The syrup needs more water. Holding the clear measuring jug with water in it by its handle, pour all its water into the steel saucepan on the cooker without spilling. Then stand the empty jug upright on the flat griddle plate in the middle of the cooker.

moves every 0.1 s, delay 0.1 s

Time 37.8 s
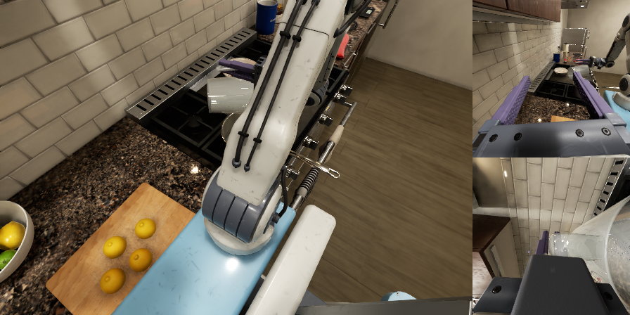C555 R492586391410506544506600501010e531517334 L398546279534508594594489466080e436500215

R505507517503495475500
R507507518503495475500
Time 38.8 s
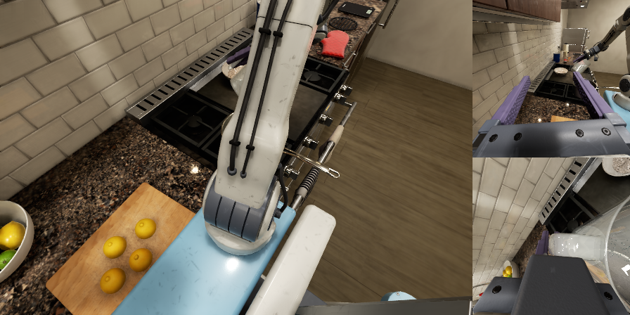C555 R499596408431562536570569515010e521512331 L398546279534508594594489466080e436500215

R520526526507495476500
R521529528507495476500
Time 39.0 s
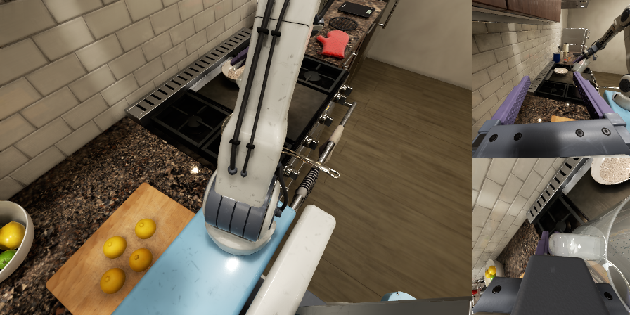C555 R502599411436568536577561519010e521513332 L398546279534508594594489466080e436500215

R522530529508495475500
R522533530508494476500
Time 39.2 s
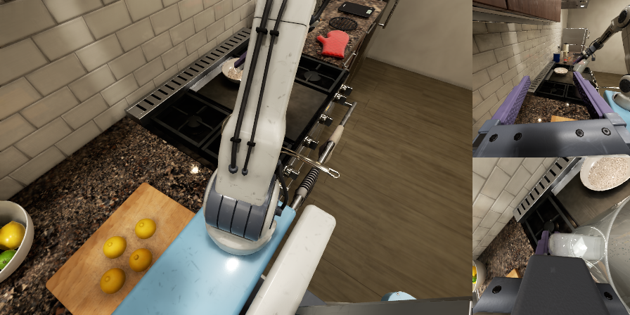C555 R506605416447576537585547525010e520515336 L398546279534508594594489466080e436500215

R522536532508494476500
R522541533508493476500
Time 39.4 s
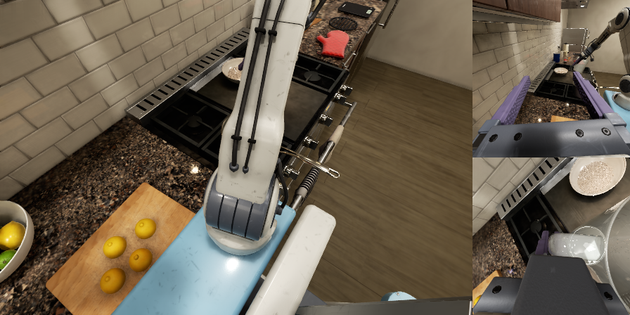C555 R509610421456581539589534529010e520518339 L398546279534508594594489466080e436500215

R522546536509493477500
R521552537509493479500
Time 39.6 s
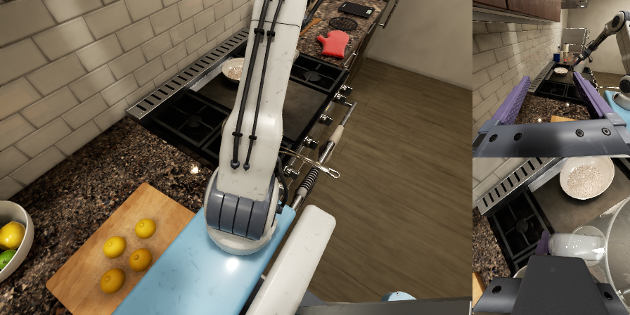C555 R513617427466585541592521534010e519522344 L398546279534508594594489466080e436500215

R519558536508494481500
R515561532506497485500
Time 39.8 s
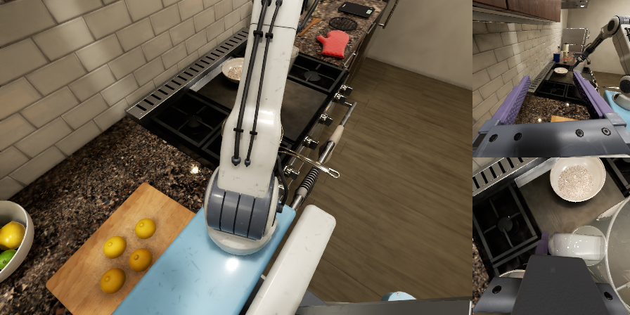C555 R517625433473586544592509539010e519528350 L398546279534508594594489466080e436500215

R512561527504499489500
R508554519503501494500
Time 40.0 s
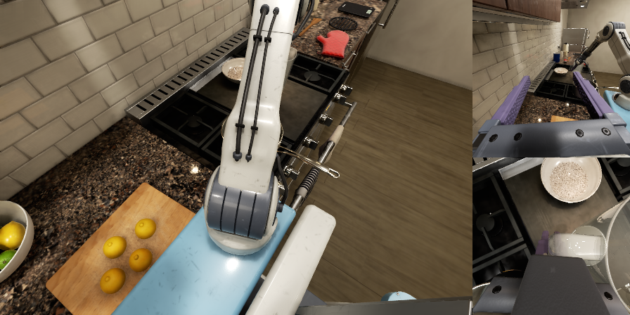C555 R519635438480587546591500541010e519535355 L398546279534508594594489466080e436500215

R504545513502502497500
R502534507501503499500
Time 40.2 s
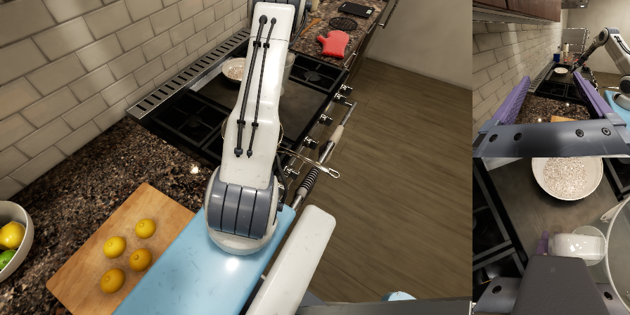C555 R520644441483587547591496541010e520541359 L398546280534508594594489466080e436500215

R501524504
R501514502500502500500
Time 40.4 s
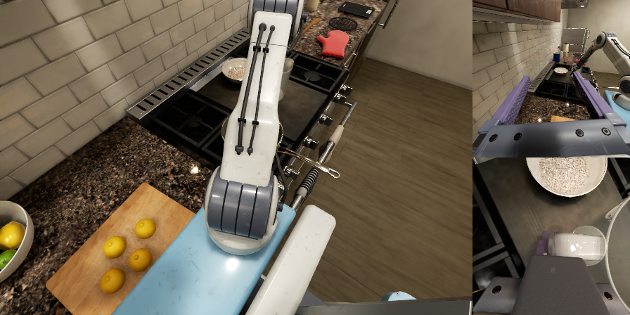C555 R520650442484586548592496539010e520544361 L398546279534508594594489466080e436500215

hold
R500501500
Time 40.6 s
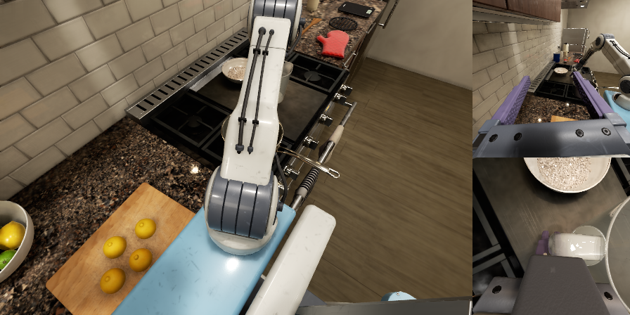C555 R521652443484586548592496538010e520545361 L398546279534508594594490466080e436500215

R500500499500500499500
hold
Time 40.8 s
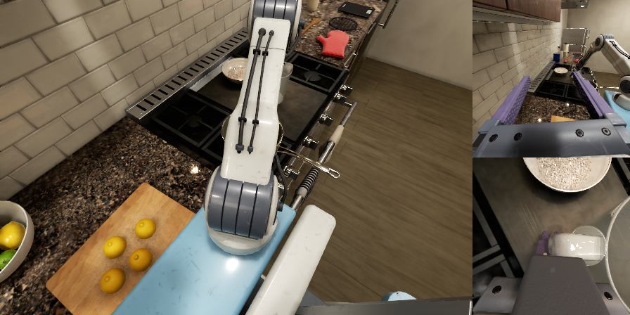C555 R521652443484586548592496538010e520546361 L398546279534508594594489466080e436500215

hold
R500499500
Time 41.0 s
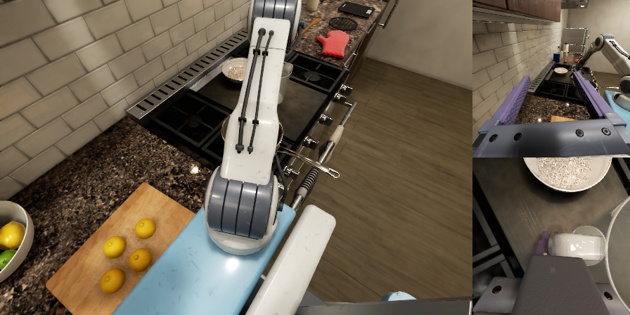C555 R520652443484587548592496538010e520545361 L398546279534508594594489466080e436500215

hold
hold
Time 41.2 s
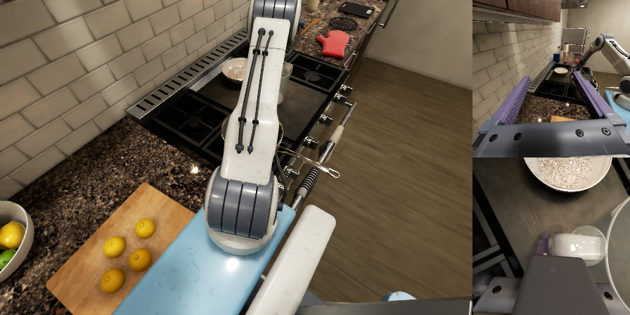C555 R520652443484587548592496538010e520545361 L398546279534508594594489466080e436500215

R500500500
R500503500
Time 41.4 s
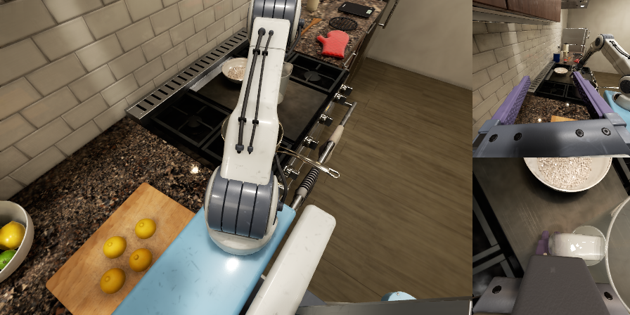C555 R520652443484587548592496538010e520545361 L398546279534508594594489466080e436500215

R500505500
R500507500
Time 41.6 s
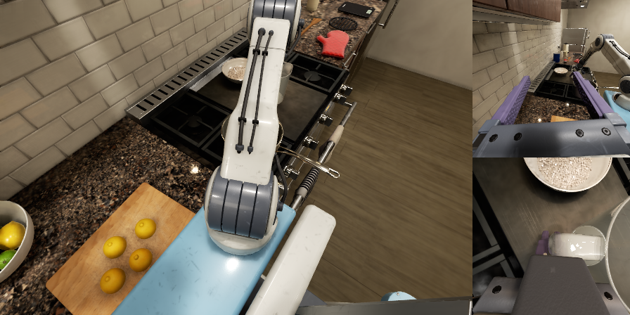C555 R520653443484587548592496538010e520546362 L398546279534508594594489466080e436500215

R500507500
R501507500
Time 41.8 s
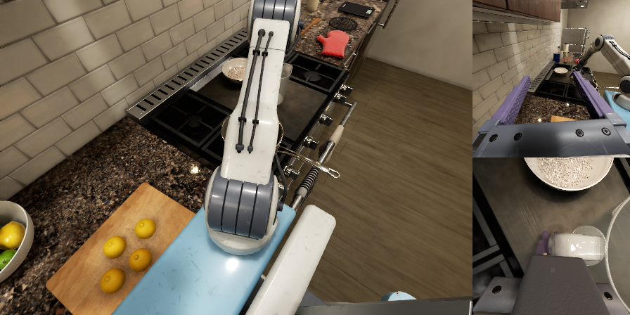C555 R520654443484587548592496538010e520547362 L398546279534508594594489466080e436500215

R500499500
hold
